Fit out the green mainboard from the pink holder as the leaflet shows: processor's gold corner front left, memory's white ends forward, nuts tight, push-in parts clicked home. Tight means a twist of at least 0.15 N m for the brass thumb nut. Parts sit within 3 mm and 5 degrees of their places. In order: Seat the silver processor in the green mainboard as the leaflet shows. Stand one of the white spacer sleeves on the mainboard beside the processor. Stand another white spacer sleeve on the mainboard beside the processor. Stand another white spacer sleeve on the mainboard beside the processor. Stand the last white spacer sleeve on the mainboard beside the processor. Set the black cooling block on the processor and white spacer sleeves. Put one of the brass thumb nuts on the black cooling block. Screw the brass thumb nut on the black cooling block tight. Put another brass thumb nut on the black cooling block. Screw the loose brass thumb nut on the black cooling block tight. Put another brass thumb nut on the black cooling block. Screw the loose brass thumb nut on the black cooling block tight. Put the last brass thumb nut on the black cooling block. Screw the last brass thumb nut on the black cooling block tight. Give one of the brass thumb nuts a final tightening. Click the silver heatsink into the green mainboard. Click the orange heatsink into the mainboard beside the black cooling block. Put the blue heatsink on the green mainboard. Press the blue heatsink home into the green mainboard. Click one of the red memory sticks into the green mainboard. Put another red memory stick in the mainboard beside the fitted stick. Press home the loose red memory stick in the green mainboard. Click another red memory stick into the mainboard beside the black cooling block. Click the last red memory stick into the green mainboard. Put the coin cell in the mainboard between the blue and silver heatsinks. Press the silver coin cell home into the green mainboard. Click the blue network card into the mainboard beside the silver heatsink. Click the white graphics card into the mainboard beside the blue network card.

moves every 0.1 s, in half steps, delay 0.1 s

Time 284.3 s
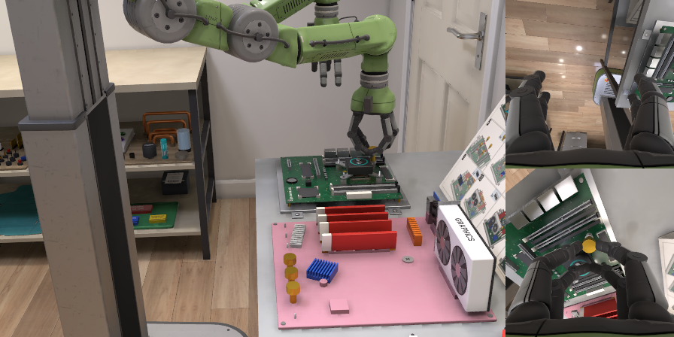C524 R562632561500600499588500453016t518484646i518516645m482505642r482495641e494557526 L544607632500600500506500400126t518574647i518426647m482426647r482574647e475568607

R487498509504606499500t500515494i500480492m500491496r500509496
R490498512503618500500t500514495i500482493m500493497r500508497
R492498515503620500500t500512496i500484494m500495498r500506498
R495498515503622497500i500485494m500496498r500505498
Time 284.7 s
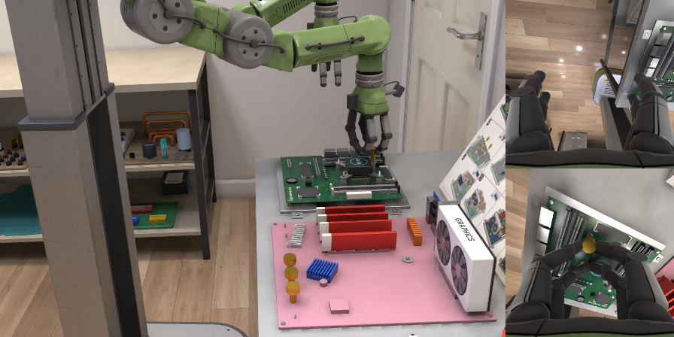C524 R559632564501600501533501406017t518483646i518516646m482506642r482494642e492560526 L544607632500600500506500400126t518574647i518426647m482426647r482574647e475568607

R498498515503620497500t500510496i500487495m500498499r500503499
R504498516504622499500t500508497i500490497m500499500r500501500
R506498516504622499500t501507497i500492497m500501500r500499500
R509498513503620500500t501506498i500492498m500502501r500498501
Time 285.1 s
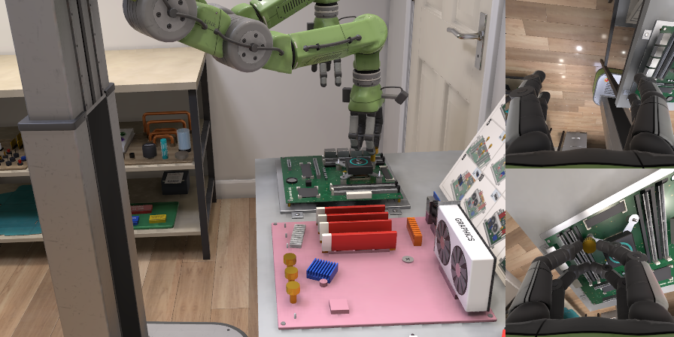C524 R560632568503600502450503414017t518483646i518517646m482507643r482493643e491562527 L544607632500600500506500400126t518574647i518426647m482426647r482574647e475568607

R512498510503620500500i500493498m500503501r500497501
R515498505504620499500m500502501
R515498502503620497500t500505498
R517498498503622497500
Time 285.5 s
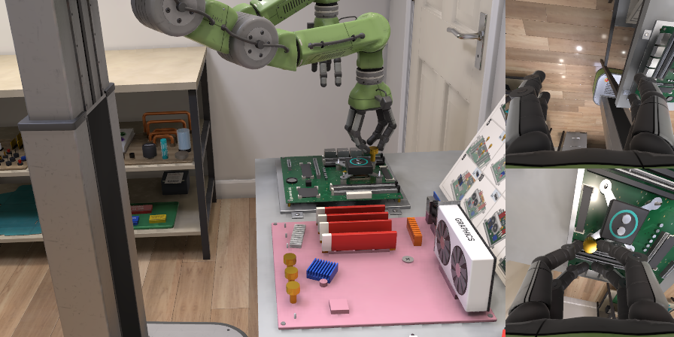C524 R563632570504600501402504482018t519484646i518518646m482509644r482491644e494561529 L544607632500600500506500400126t518574647i518426647m482426647r482574647e475568607

R516498496504622499500
R514498492504620499500
R513498488503620500500i500491497m500499500r500501500
R511498485503620500500t500506498i500490497m500499499r500502499
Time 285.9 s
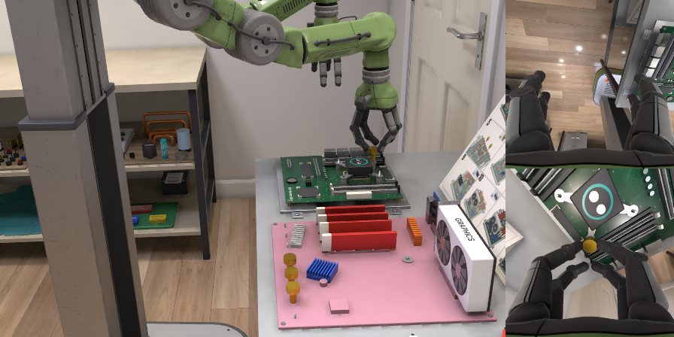C524 R567632568504600498430504571018t519484646i518517646m482510644r482491644e498559531 L544607632500600500506500400126t518574647i518426647m482426647r482574647e475568607

R508498482503620497500m500498499
R505498482503620497500
R501498480503620497500i500491497m500499500
R498498480503622500500
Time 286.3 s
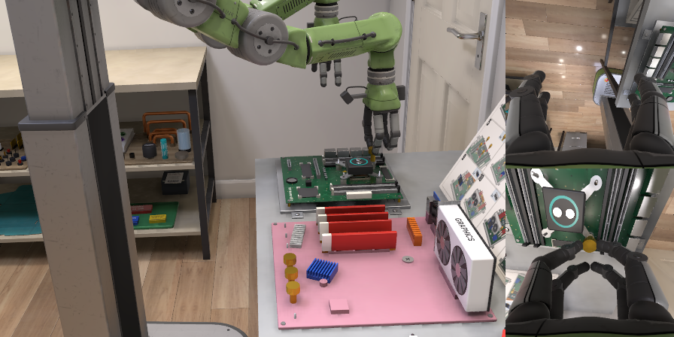C524 R568632566503600497497503600018t519483647i518517646m482508643r482492643e499560530 L544607632500600500506500400126t518574647i518426647m482426647r482574647e475568607

R492498480503622500500m500501500r500499500
R489498483504622499500
R486500485503620497500t500506498i500492498m500502501r500499501
R484498488503620500500
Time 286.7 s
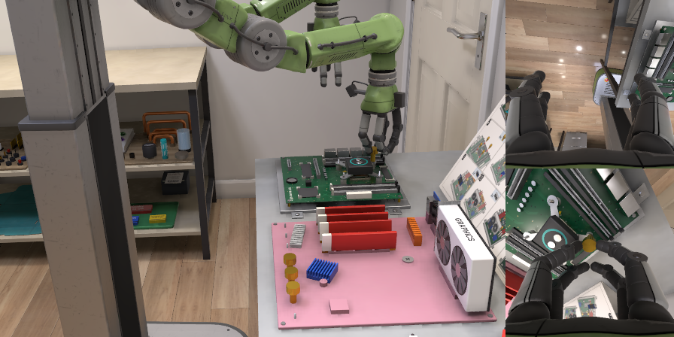C524 R567632562501600498575500567018t518483647i518516646m482509643r482491643e498562528 L544607632500600500506500400126t518574647i518426647m482426647r482574647e475568607

R482498492503612500500t500507497i500492497m500499500r500501500
R487500495501574499500
Rt500506498i500493497m500500499r500500499
R497498497m500501500r500499500
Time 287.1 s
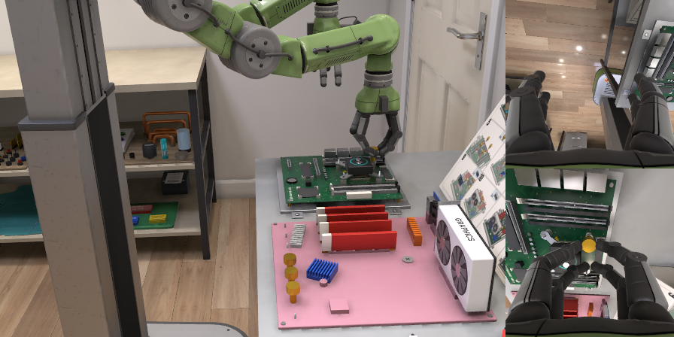C524 R564632561501600498600499509017t518483646i518516646m482508644r482492644e495565526 L544607632500600500506500400126t518574647i518426647m482426647r482574647e475568607

Rt500508497i500492497m500499500r500501500
Rt500506498i500493498
Rt500502499i500497499m500499499
Rt500499500i500501500m500501500r500499500
Rt500498500i500501500m500502500r500498500
Rt500498500i500502500m500503500r500497500
Rt500498500i500502500m500504500r500496500
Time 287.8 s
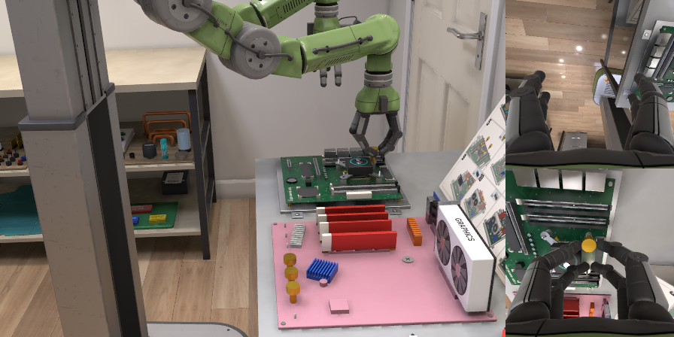C524 R564632561501600498600499509021t518481647i518518646m482509643r482491643e495565526 L544607632500600500506500400126t518574647i518426647m482426647r482574647e475568607

Rt500496500i500504500m500505500r500495500
Rt500498500m500508502r500492502
Rt500499500m500508502r500492502
Rm500507502r500493502
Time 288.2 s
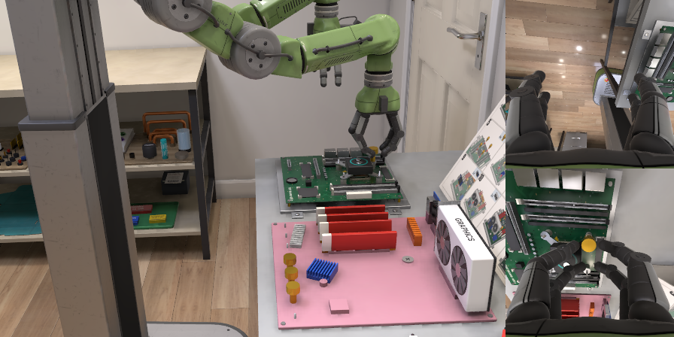C524 R564632561501600498600499509028t518478647i518521646m482516644r482484644e495565526 L544607632500600500506500400126t518574647i518426647m482426647r482574647e475568607

R499498499500498500500i500501500m500505502r500495502
R501498499500478500500
R506498500500450500500
R510496505499418501500r500499500
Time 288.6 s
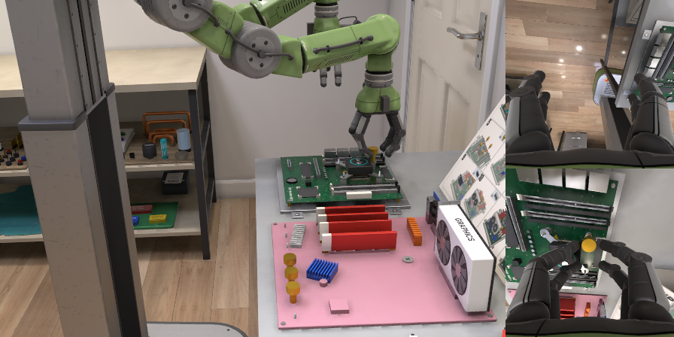C524 R565632561501600498598500519029t518478647i518522646m482522646r482478647e495565526 L544607632500600500506500400126t518574647i518426647m482426647r482574647e475568607

R512492508497394500500
R511494509497382500500
R508496512497380500500
R505498514497378500500
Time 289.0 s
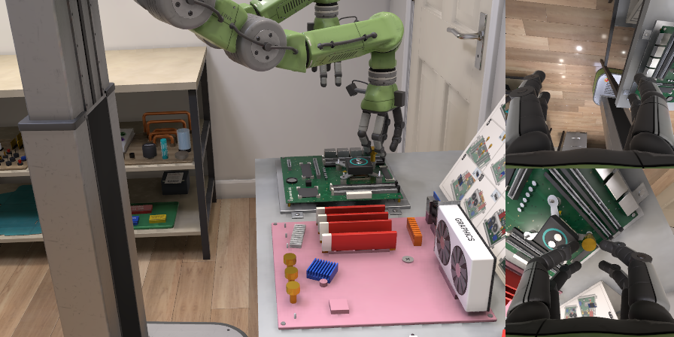C524 R567632563502600497558501581029t518478647i518522646m482522647r482478647e498562528 L544607632500600500506500400126t518574647i518426647m482426647r482574647e475568607

R502498517497380500500
R496498517496380501500
R494498517496378501500
R490498512497380500500
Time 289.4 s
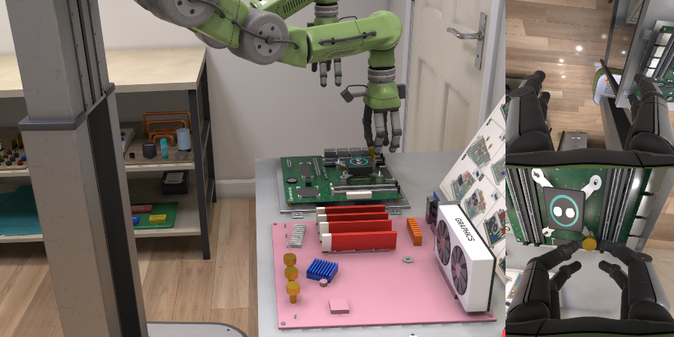C524 R568631566504600497476504597029t518478647i518522646m482522647r482478647e499559530 L544607632500600500506500400126t518574647i518426647m482426647r482574647e475568607

R487498512499380501500
R484500509497380500500
R483498508497380500500
R479498503497378500500
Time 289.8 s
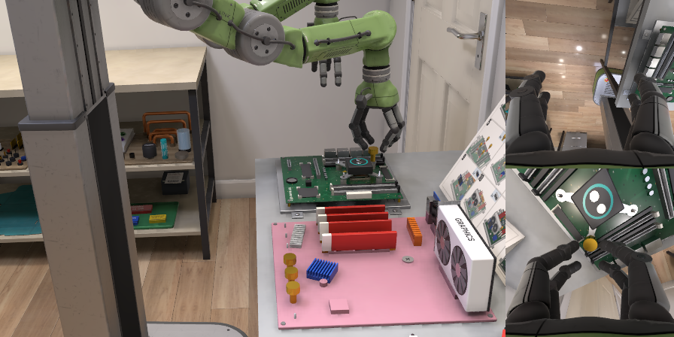C524 R566632569505600499411505545029t518478647i518522646m482522647r482478647e497560531 L544607632500600500506500400126t518574647i518426647m482426647r482574647e475568607

R480498499496378501500
R479500495496378501500
R482500492499380501500
R482500486499380501500
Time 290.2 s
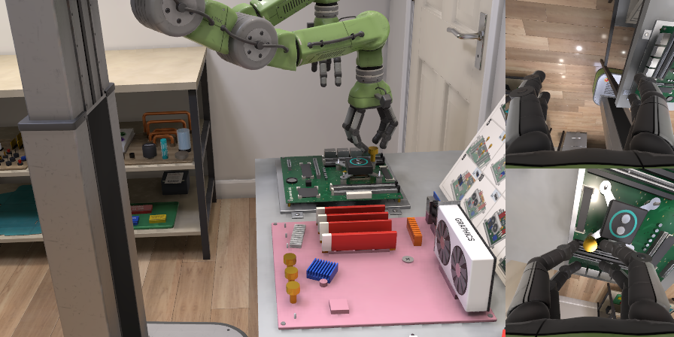C524 R562631569504600500408504461029t518478647i518522646m482522647r482478647e494561529 L544607632500600500506500400126t518574647i518426647m482426647r482574647e475568607

R485498484497380500500
R489498483497378500500
R492498483496378501500
R495498480496378501500
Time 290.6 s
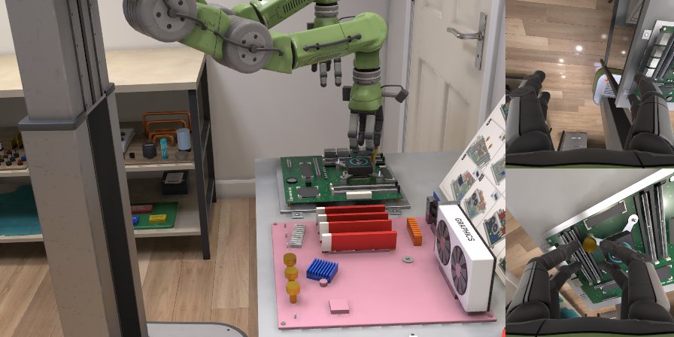C524 R560631567503600502470503405029t518478647i518522646m482522647r482478647e491562527 L544607632500600500506500400126t518574647i518426647m482426647r482574647e475568607

R501498480497380500500
R504500480497380500500
R508500482497378500500
R511502485496380501500
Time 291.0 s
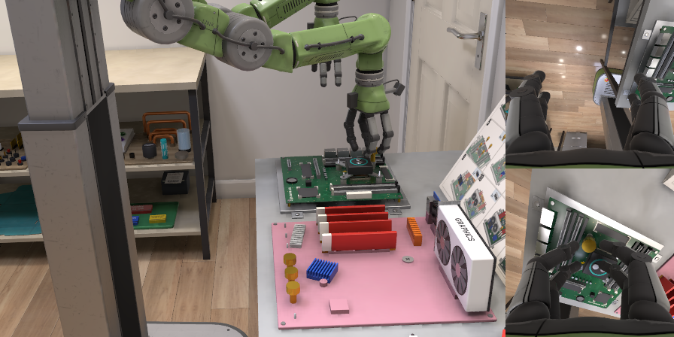C524 R560632563501600501553500415029t518478647i518522646m482522647r482478647e491561526 L544607632500600500506500400126t518574647i518426647m482426647r482574647e475568607

R512502489496388501500
R507500493499426501500
hold
hold
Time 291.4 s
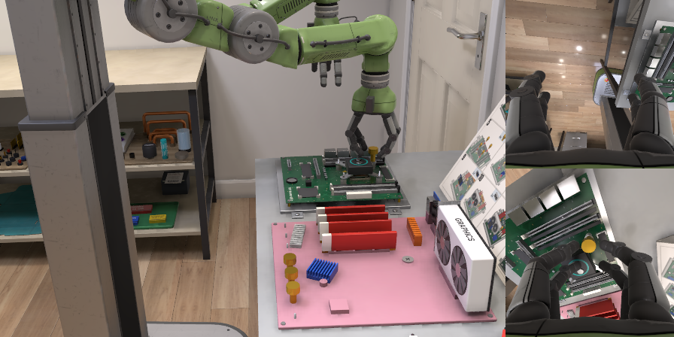C524 R562632561500600499593500464029t518478647i518522646m482522647r482478647e494558526 L544607632500600500506500400126t518574647i518426647m482426647r482574647e475568607

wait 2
Rt500503500i500498500m500497500r500503500
Rt500505500i500495500m500495500r500505500
Rt500505500m500495500r500505500
Rt500504500i500495500m500496500r500504500
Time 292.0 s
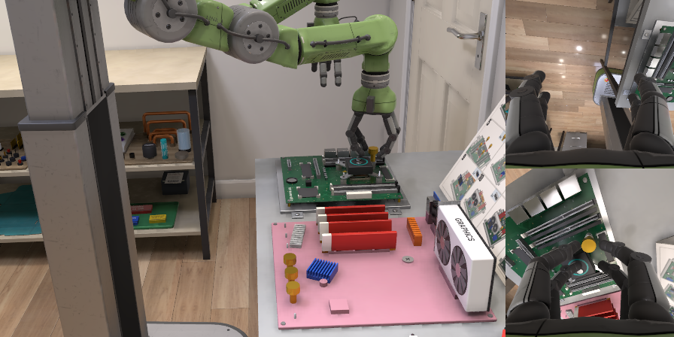C524 R562632561500600499593500464023t518481647i518520646m482519647r482481647e494558526 L544607632500600500506500400126t518574647i518426647m482426647r482574647e475568607

Rt500503499i500497499m500496499r500504499
Rt500508497i500489496m500489496r500511496
R497498497500504500500t500514494i500482492m500483492r500517492
R496498498501524499500t500513495i500484493r500514494
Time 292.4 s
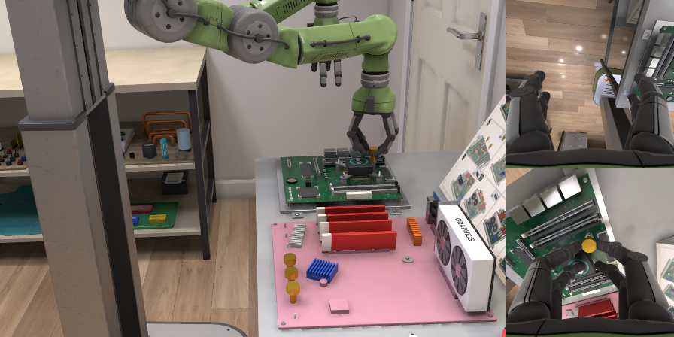C524 R562632561500600499593500464018t518483647i518517646m482513645r482487645e494558526 L544607632500600500506500400126t518574647i518426647m482426647r482574647e475568607

R491498502501550499500t500513495i500484494m500492497r500508497
R488498505501582499500i500486495m500495499r500505499
R487498509501606499500t500512496
R488498514504618499500t500511497i500488496m500497499r500503499
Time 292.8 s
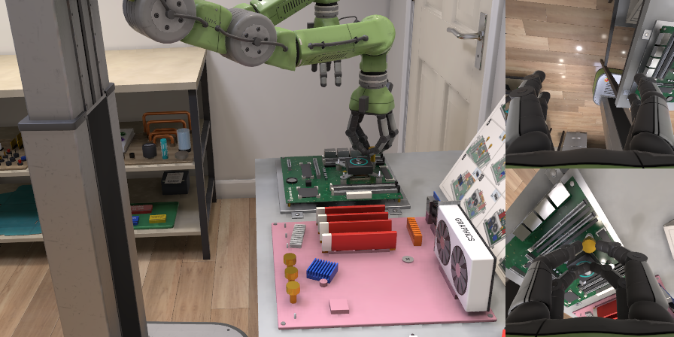C524 R560632562500600500570500428017t518483646i518516646m482506643r482494643e492560526 L544607632500600500506500400126t518574647i518426647m482426647r482574647e475568607

R491498514504620499500t500509497i500489496m500498499r500502499
R495498515504622499500t500507497i500491497m500501500r500499500
R499500517501622499500t501505498i500494498m500503501r500497501
R504500516501620499500t501504499i500496499m500504502r500496502
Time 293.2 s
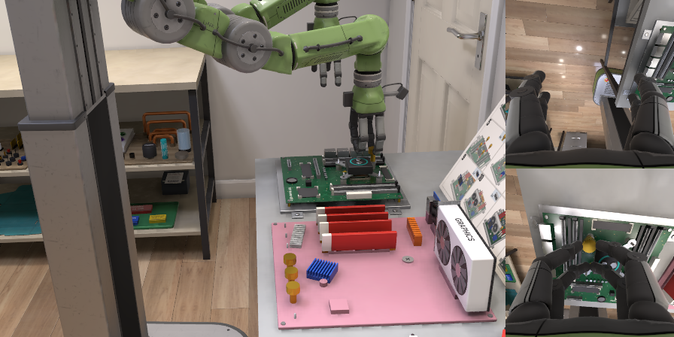C524 R559632565502600502502502400017t518483647i518516646m482507643r482493643e491562526 L544607632500600500506500400126t518574647i518426647m482426647r482574647e475568607

R507498513504620499500i500497499m500504502r500496502
R511498512504622499500r500497501
R514498509504622499500t500503499m500503501r500497501
R514498506504622499500t500502499i500497500
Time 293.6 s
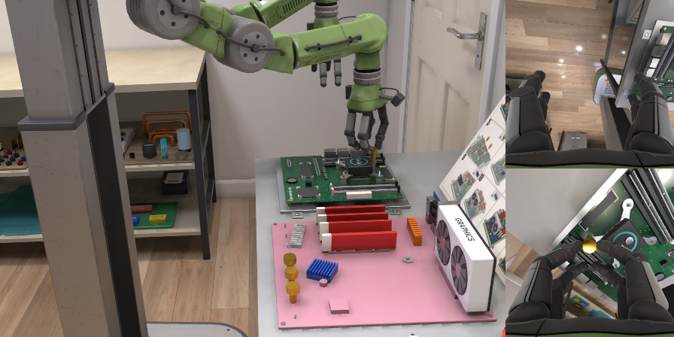C524 R561632569504600501418503442018t518484647i518518646m482511645r482489645e493562529 L544607632500600500506500400126t518574647i518426647m482426647r482574647e475568607

R514498503504622499500i500497499m500503500r500497500
R516498499503622500500m500502500r500498500
R516498496501620499500i500496499m500501500r500499500
R514498492503620497500t500505498i500491497m500495498r500505498
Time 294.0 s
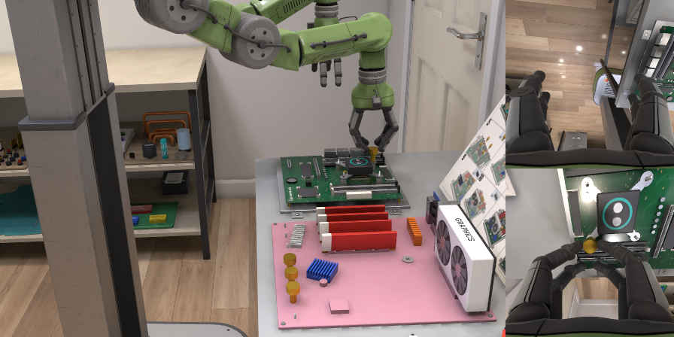C524 R564632569504600500401504515019t518483647i518518646m482514645r482486645e496561530 L544607632500600500506500400126t518574647i518426647m482426647r482574647e475568607

R512498489503620497500t500508497i500487496m500491497r500509497
R511498485504620499500i500487495m500491497r500509497
R509496483504622499500m500495498r500505498
R505496482504622499500t500507498i500490497m500499500r500501500
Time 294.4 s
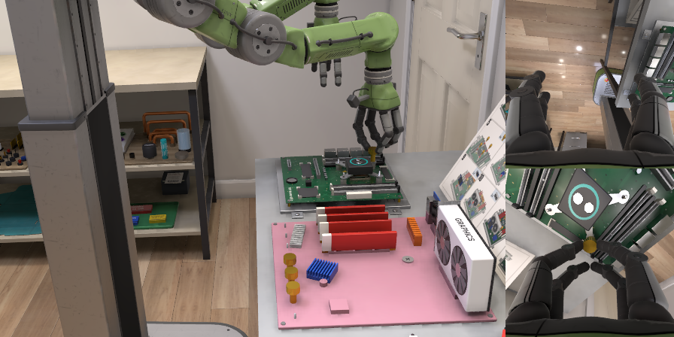C524 R567632568504600498447504585017t518484646i518517646m482507643r482493643e498560531 L544607632500600500506500400126t518574647i518426647m482426647r482574647e475568607

R501498480504620499500t500505498i500492498m500502501r500498501
R498498480503620500500i500493498m500503501r500497501
R494498481501620499500t500504498i500495498m500504501r500496501
R489498483501622499500t500503499m500504501r500496501
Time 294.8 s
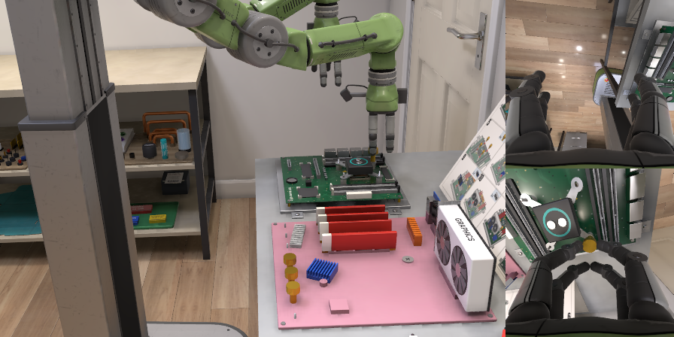C524 R568632564502600497530502596018t518484647i518517646m482508644r482492644e499561529 L544607632500600500506500400126t518574647i518426647m482426647r482574647e475568607

R484498485504622499500t500504499m500502501r500498501
R484498488504622499500t500507498i500491497m500496499r500504499
R482498492503614500500t500510497i500488496m500493498r500507498
R487498495501572499500t500509497
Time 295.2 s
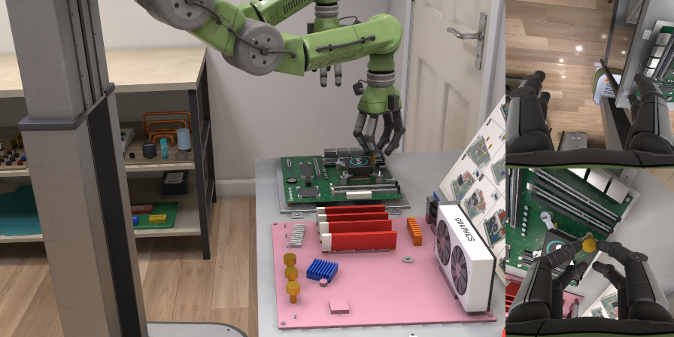C524 R565632561501600498592500539018t518483647i518517646m482511645r482489645e496564527 L544607632500600500506500400126t518574647i518426647m482426647r482574647e475568607

R494498497501528499500t500508497i500491497m500499499r500501499
R499498499500506500500t500506498i500493498m500502501r500498501
Rt500504498i500495498m500504501r500496501
Rt500503499i500497499m500505502r500495502
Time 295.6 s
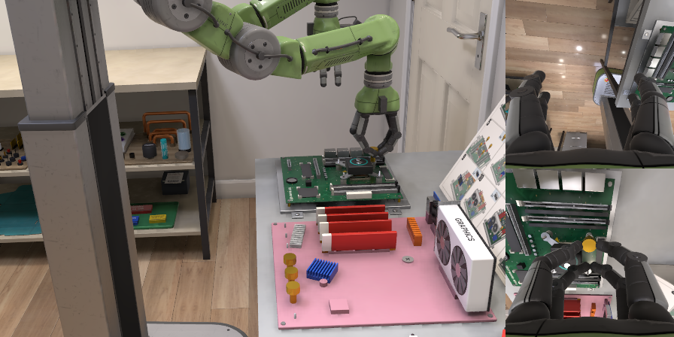C524 R564632561500600498600500507017t518483647i518516646m482507644r482492644e495565526 L544607632500600500506500400126t518574647i518426647m482426647r482574647e475568607

Rt500503499i500498499m500503501r500497501
Rt500501500i500499500m500499500r500501500
Rt500501500i500501500m500497499r500503499
Rt500499500i500501500m500499499r500501499
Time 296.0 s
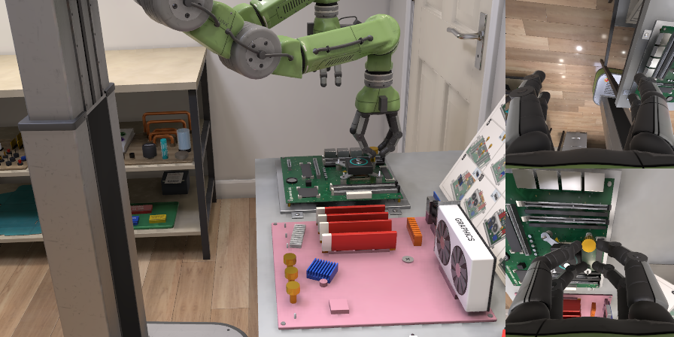C524 R564632561500600498600500507019t518482647i518517647m482510645r482489645e495565526 L544607632500600500506500400126t518574647i518426647m482426647r482574647e475568607

Rt500498500i500502500
Rt500498500i500503500m500503500r500497500
Rt500495500i500505500m500508501r500492501
Rt500497500i500503500m500510502r500491502
Rt500499499i500502500m500509502r500492502
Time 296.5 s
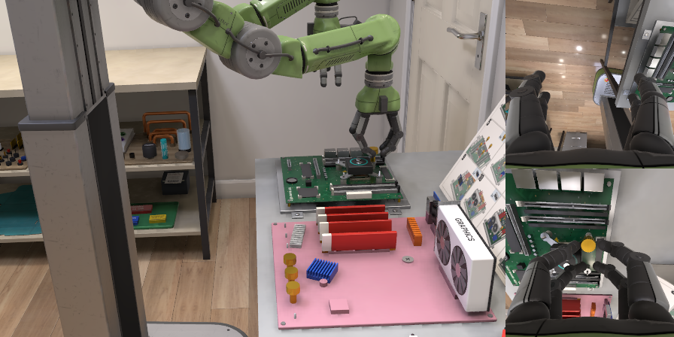C524 R564632561500600498600500507028t518477647i518521647m482514645r482486645e495565526 L544607632500600500506500400126t518574647i518426647m482426647r482574647e475568607

Rr500494501
R497498497500496500500m500503501r500496501
R501498499500476500500m500502500
R506498500500450500500
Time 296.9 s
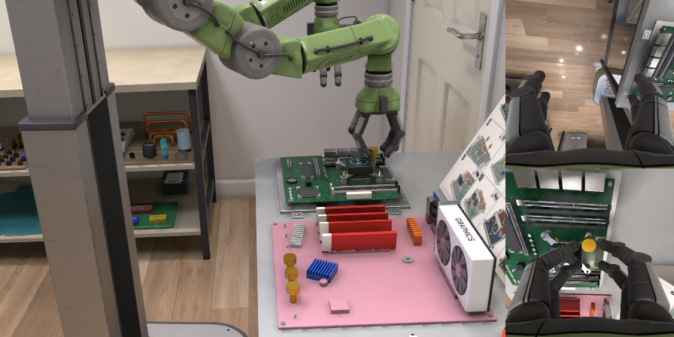C524 R564632561500600498600500509029t518478646i518522647m482521646r482479646e495565526 L544607632500600500506500400126t518574647i518426647m482426647r482574647e475568607

R510494505497418500500m500501500
R511492506497394500500
R512492510497380500500
R509496513499378501500
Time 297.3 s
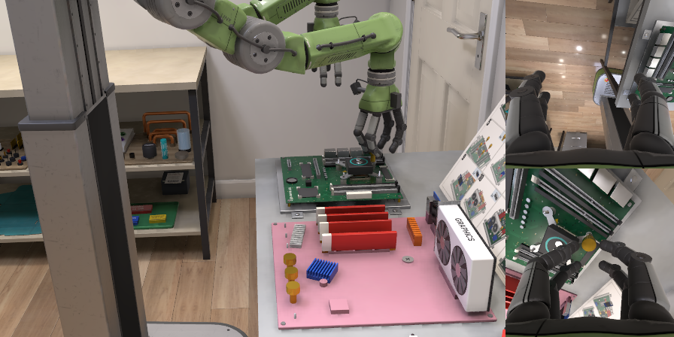C524 R567631562501600497576501566029t518478646i518522647m482522646r482478647e497563527 L544607632500600500506500400126t518574647i518426647m482426647r482574647e475568607

R505498514497378500500
R501498516497380500500
R496500517497380500500
R495498515497378500500
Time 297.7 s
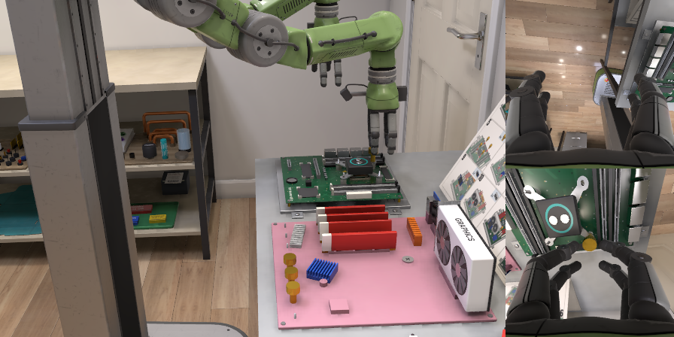C524 R568631565503600497499503600029t518478646i518522647m482522646r482478647e498560529 L544607632500600500506500400126t518574647i518426647m482426647r482574647e475568607

R491498514497378500500
R487498512496380501500
R484498509496380501500
R481500506497380500500
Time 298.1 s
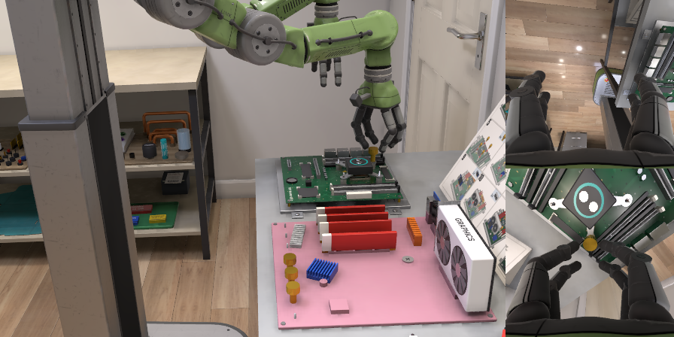C524 R566631569505600498416505555029t518478646i518522647m482522646r482478647e497560531 L544607632500600500506500400126t518574647i518426647m482426647r482574647e475568607

R481498503499380501500
R479498500497378500500
R479498495497378500500
R481500491496378501500
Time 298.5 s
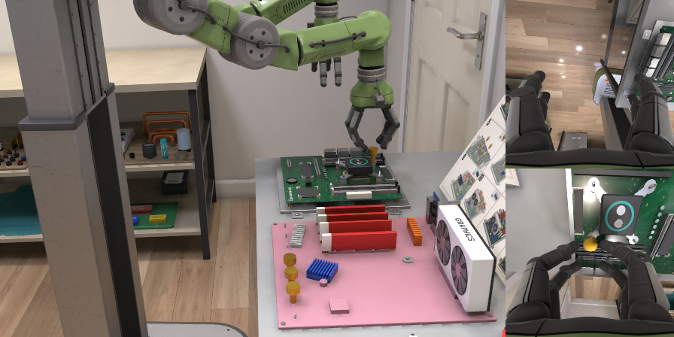C524 R563631570505600500402505482029t518478646i518522647m482522646r482478647e494561530 L544607632500600500506500400126t518574647i518426647m482426647r482574647e475568607

R484498488496378501500
R486500485497380500500
R488500481499380501500
R491498481497380503500
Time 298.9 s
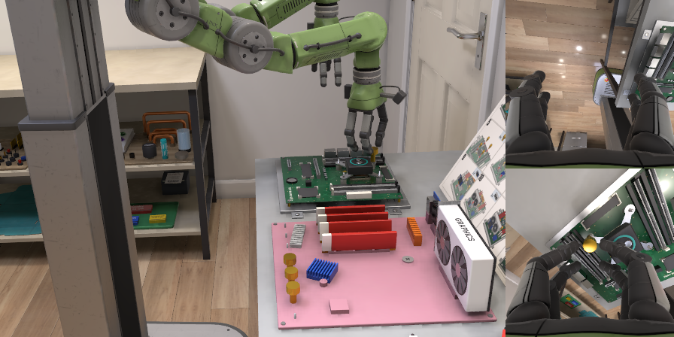C524 R560632567503600502450503414029t518478646i518522647m482522646r482478647e491563528 L544607632500600500506500400126t518574647i518426647m482426647r482574647e475568607

R495498480496378501500
R501498480497378500500
R504500480497378500500
R508500482497380500500
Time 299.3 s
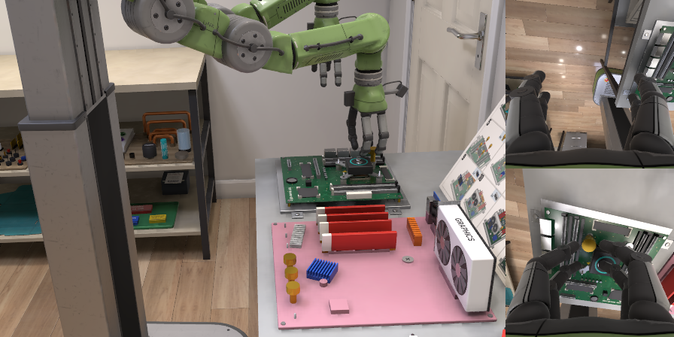C524 R560632563501600501544500410029t518478646i518522647m482522646r482478647e491561526 L544607632500600500506500400126t518574647i518426647m482426647r482574647e475568607

R511500485497380500500
R512500489497386500500
R507502493497426500500
R502500496499472501500
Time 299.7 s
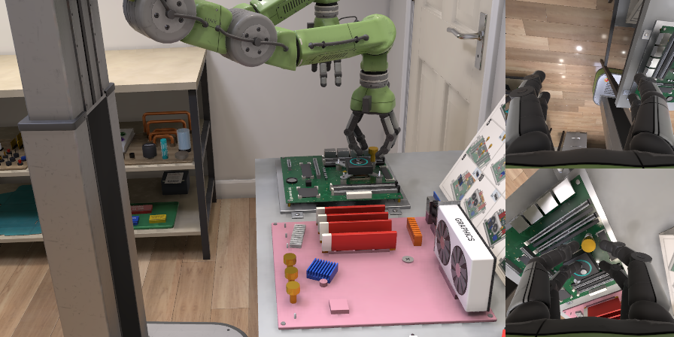C524 R562632561501600500592499460029t518478646i518522647m482522646r482478647e493559526 L544607632500600500506500400126t518574647i518426647m482426647r482574647e475568607

hold
hold
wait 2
Rt500504500i500495500m500495500r500505500
hold
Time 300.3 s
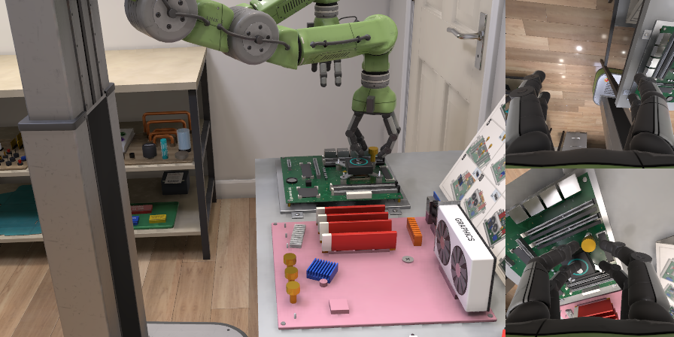C524 R562632561500600499593500464029t518478646i518522647m482522646r482478647e494558526 L544607632500600500506500400126t518574647i518426647m482426647r482574647e475568607

Rt500504500i500495500m500495500r500505500
Rt500501500i500499500m500499500r500502500
Rt500506498i500491497m500491497r500510497
Rt500514494i500480491m500481491r500519491
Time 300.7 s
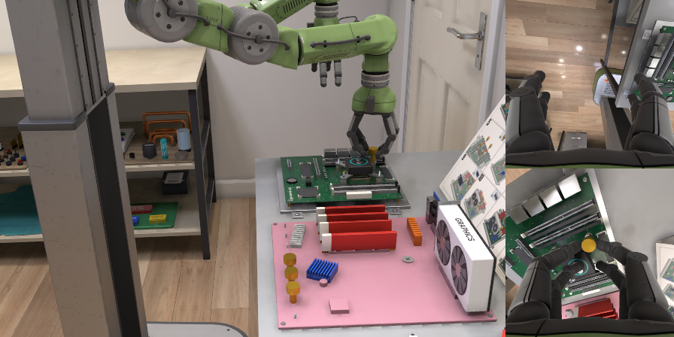C524 R562632561500600499593500464021t518481647i518517647m482517646r482483647e494558526 L544607632500600500506500400126t518574647i518426647m482426647r482574647e475568607

Rt500519492i500474487m500475488r500525487
Rt500517493i500477489m500484492r500516492
R497496500501512499500t500517493m500487494r500513494
R493498501501534499500t501516494i500478491m500489496r500511495
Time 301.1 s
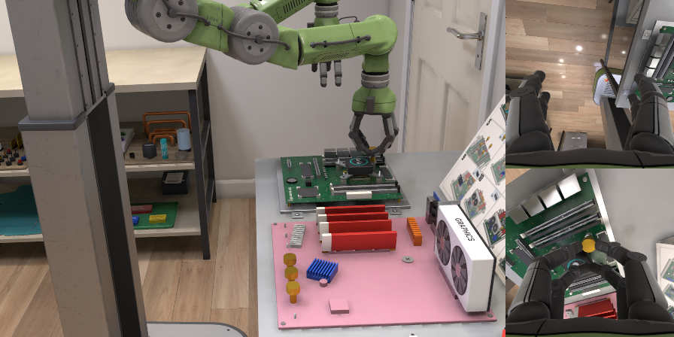C524 R562632561500600499593500464016t518483646i518515645m482506641r482495642e494558526 L544607632500600500506500400126t518574647i518426647m482426647r482574647e475568607

R490498504501566499500t501515494i500480491m500490496r500510495
R488498508503596500500t500514494i500481492m500491496r500509496
R487498512504614499500t500512495i500483493m500493497r500507497
R489498515503620497500t500511496i500485494m500495498r500505498
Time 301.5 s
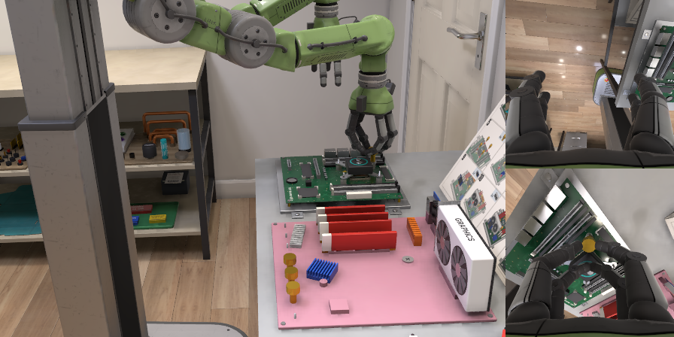C524 R560632562500600500570500429016t518483646i518515646m482506642r482495642e493560526 L544607632500600500506500400126t518574647i518426647m482426647r482574647e475568607

R494498517503622497500i500486494m500496498r500505498
R498498518504622499500t501510497i500486495m500497499r500504499
R502498517504622499500t501509497i500487495m500497499r500503499
R506498516503622500500i500488496m500498499
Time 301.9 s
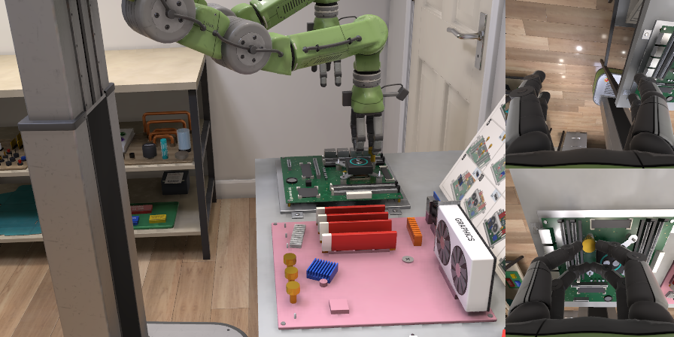C524 R559632566502600501491502400017t518483646i518516646m482506643r482494643e491563526 L544607632500600500506500400126t518574647i518426647m482426647r482574647e475568607

R511498515503622500500t500507497i500490496m500499499r500501499
R514498512503622497500t500506498i500491497m500501500r500499500
R515498508503620497500t500505498i500492497
R517498504503620497500i500491497
